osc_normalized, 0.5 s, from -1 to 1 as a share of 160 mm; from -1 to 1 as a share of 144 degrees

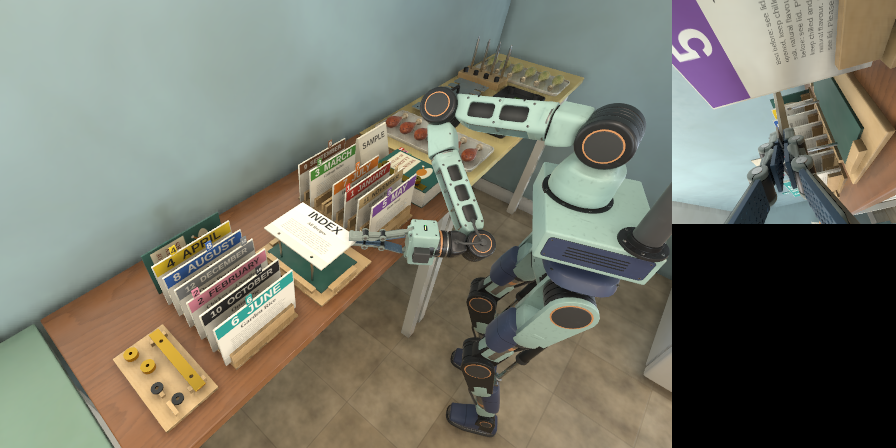R 480 231 87, 96 29 0, 0 0 -100, 3. Base. Camera 317 851 744, 24 -68 -69, -94 -35 2

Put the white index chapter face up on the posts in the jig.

[-0.001, 0.004, -0.177, -0.022, 0.006, -0.001, 1.00, 0.000, 0.000, 0.000]
